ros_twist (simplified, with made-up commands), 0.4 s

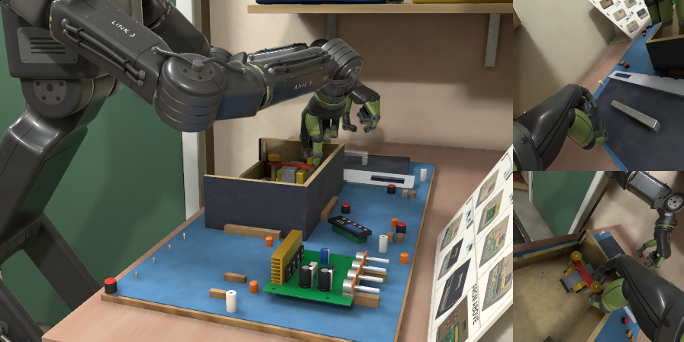R 476 -2 91, -1 0 -100, -25 97 0, 26, tips 15 27 124, 24 69 125, 6 67 125, -10 40 65, -22 39 59. L 582 240 86, 13 -12 -98, -75 63 -17, 11, tips 18 -28 106, 18 -66 108, 6 -43 74, -10 -40 66, -22 -39 60. Base. Camera 500 -1087 390, -12 95 -29, 99 12 -1

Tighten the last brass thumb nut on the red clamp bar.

right_twist: {linear: {x: 0.002, y: 0.005, z: 0.001}, angular: {x: 0.02, y: -0.02, z: 0.59}}
right_gripper: {position: 0.018}
right_thumb: {thumb_x: 0.000, thumb_y: 0.006, thumb_z: 0.000}
right_index: {index_x: 0.000, index_y: -0.013, index_z: 0.000}
right_middle: {middle_x: 0.000, middle_y: -0.001, middle_z: 0.001}
right_ring: {ring_x: 0.000, ring_y: 0.000, ring_z: 0.000}
right_little: {little_x: 0.000, little_y: 0.000, little_z: 0.000}
left_twist: {linear: {x: 0.000, y: 0.002, z: -0.001}, angular: {x: 0.00, y: 0.00, z: 0.00}}
left_gripper: {position: 0.011}
left_thumb: {thumb_x: 0.000, thumb_y: 0.000, thumb_z: 0.000}
left_index: {index_x: 0.000, index_y: 0.000, index_z: 0.000}
left_middle: {middle_x: 0.000, middle_y: 0.000, middle_z: 0.000}
left_ring: {ring_x: 0.000, ring_y: 0.000, ring_z: 0.000}
left_little: {little_x: 0.000, little_y: 0.000, little_z: 0.000}
cmd_vel: {linear: {x: 0.000, y: 0.000}, angular: {z: 0.000}}
